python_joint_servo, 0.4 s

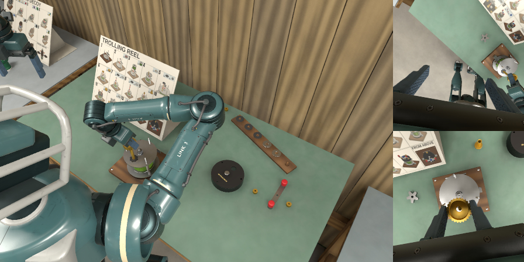R joints 108 27 -94 124 -91 96 126, 372 -90 195, 29 -17 -94, -50 -87 0, 43. L joints 147 33 -122 82 -46 102 -140, 438 208 415, -1 0 -100, 0 -100 0, 110. Torso joints 374. Base. Camera -223 -403 990, 64 9 -77, 11 -99 -3
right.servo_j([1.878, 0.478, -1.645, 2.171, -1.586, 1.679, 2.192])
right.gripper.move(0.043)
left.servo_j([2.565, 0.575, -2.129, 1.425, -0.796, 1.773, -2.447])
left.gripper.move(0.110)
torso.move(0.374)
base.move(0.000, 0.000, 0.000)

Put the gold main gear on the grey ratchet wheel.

right.servo_j([1.853, 0.474, -1.669, 2.180, -1.622, 1.664, 2.216])
right.gripper.move(0.033)
